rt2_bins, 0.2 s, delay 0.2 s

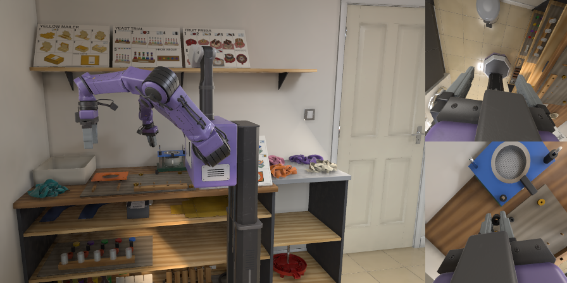R 277 -744 1042, -18 -29 -94, -86 52 1, 19. L 499 98 1207, 0 0 -100, 0 -100 0, 94. Base. Camera 273 1319 1417, -18 -97 -17, -98 18 0

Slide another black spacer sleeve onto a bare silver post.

0 118 94 133 129 129 156 255 128 128 128 128 128 128 0 128 128 128
